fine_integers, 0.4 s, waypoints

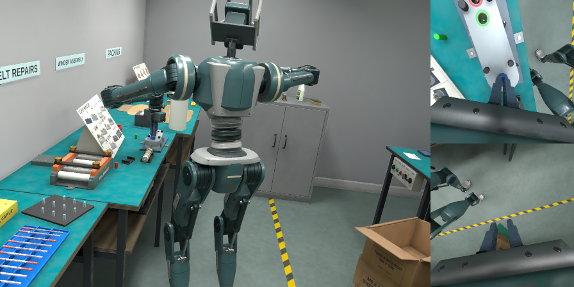R 339 -299 245, 0 0 -100, 87 -50 0, 22. L 413 193 84, 1 0 -100, -84 -55 -1, 6. Base. Camera -1367 729 644, 85 -43 -30, -42 -90 12
33877,-29932,24510,27173,15737,16,2193,41293,19254,8429,-27576,14913,-138,582,0,0,0

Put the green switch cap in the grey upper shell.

33940,-29898,24457,27171,15738,9,2193,49012,21910,9951,-26986,16028,53,2782,3,-7,3
